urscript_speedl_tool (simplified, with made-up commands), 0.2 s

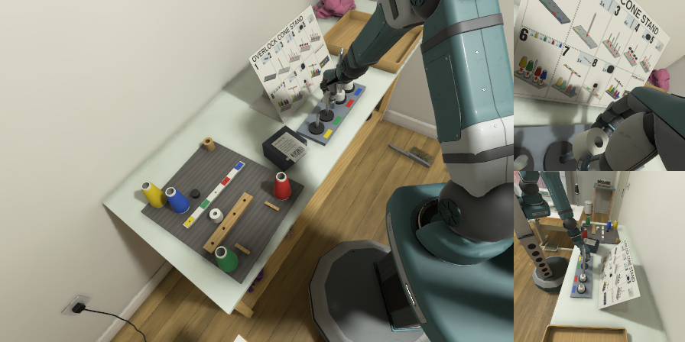R 182 713 771, -1 100 -1, -18 1 98, 32, tips 15 22 125, 21 69 125, 4 69 125. Base. Camera 1636, -10 83 54, 99 11 0

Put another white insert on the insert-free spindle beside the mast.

speedl(in_tool([-0.001, 0.000, 0.071, 0.00, 0.00, 0.00]), a=5)
rq_move(208)
set_thumb([0.000, 0.000, 0.000])
set_index([0.000, 0.000, 0.000])
set_middle([0.000, 0.000, 0.000])
set_base([0.000, 0.000, 0.00])
